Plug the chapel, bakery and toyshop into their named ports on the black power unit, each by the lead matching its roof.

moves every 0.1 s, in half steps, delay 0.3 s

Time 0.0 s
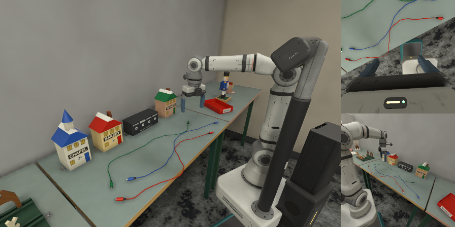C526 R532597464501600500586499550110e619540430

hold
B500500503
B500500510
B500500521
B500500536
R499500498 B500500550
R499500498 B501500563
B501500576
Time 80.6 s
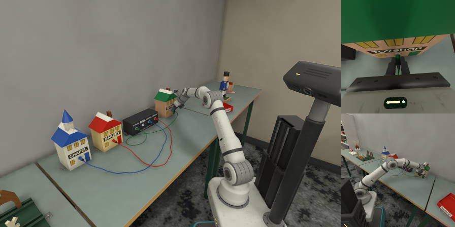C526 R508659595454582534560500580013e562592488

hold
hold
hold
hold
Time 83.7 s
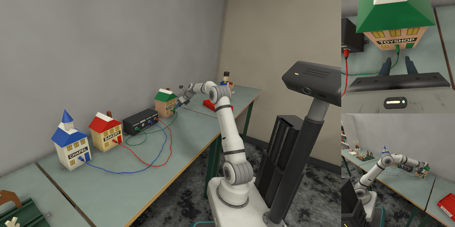C526 R519646586453581536560500580039e569581479

R541464469
R528474478
R513486489
hold
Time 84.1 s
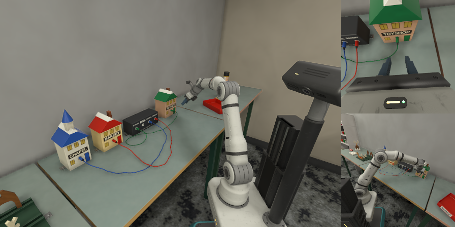C526 R531635578453581536560500580039e576572468

R502500500
hold
hold
hold
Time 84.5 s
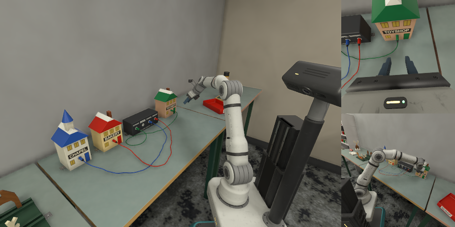C526 R533632575453581535560500580039e577570464

hold
hold
hold
hold
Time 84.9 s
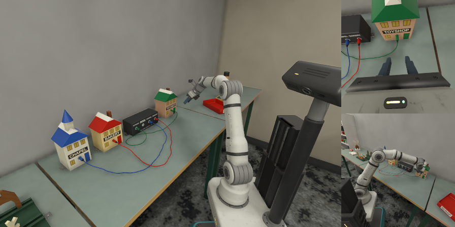C526 R534632576453581535560500580039e577570464

hold
hold
hold
hold
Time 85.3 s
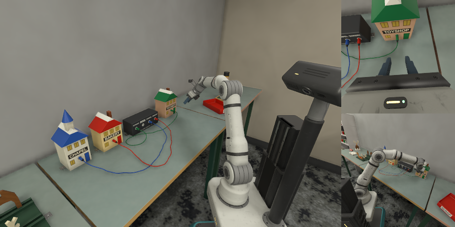C526 R534632576453581535560500580039e577570464

done
